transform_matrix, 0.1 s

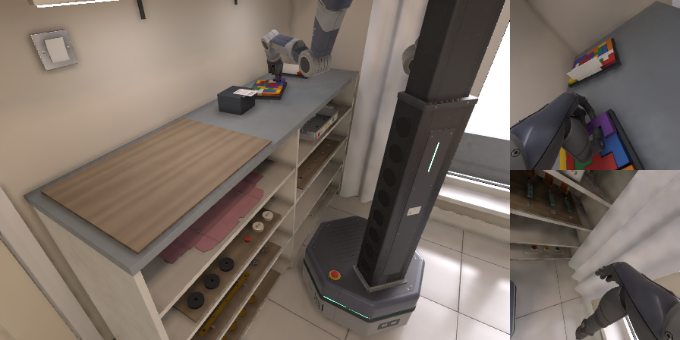R 220 -331 625, -1 0 -100, 100 1 -1, 96, tips 15 -12 123, 21 106 124, 4 106 125, -13 107 122, -28 104 102. L 610 231 894, 1 0 -100, -90 43 0, 7, tips 18 -31 107, 19 -61 108, 7 -45 63, -10 -42 56, -22 -42 51. Base. Camera -752 648 1327, 81 -17 -56, -23 -97 -4
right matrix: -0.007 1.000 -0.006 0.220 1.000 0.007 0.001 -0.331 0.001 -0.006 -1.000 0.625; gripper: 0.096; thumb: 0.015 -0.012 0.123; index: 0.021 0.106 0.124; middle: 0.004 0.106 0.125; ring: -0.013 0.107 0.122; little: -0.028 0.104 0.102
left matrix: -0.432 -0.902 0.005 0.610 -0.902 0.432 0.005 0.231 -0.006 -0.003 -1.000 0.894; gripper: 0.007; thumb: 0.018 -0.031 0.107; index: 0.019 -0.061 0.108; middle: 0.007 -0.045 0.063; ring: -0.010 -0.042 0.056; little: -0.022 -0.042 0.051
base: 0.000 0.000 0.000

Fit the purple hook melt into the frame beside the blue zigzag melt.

right matrix: -0.007 1.000 -0.004 0.220 1.000 0.007 0.001 -0.331 0.001 -0.004 -1.000 0.625
left matrix: -0.432 -0.902 0.006 0.610 -0.902 0.432 0.005 0.233 -0.007 -0.003 -1.000 0.893; gripper: 0.000; thumb: 0.019 -0.038 0.103; index: 0.020 -0.052 0.104; ring: -0.011 -0.043 0.056
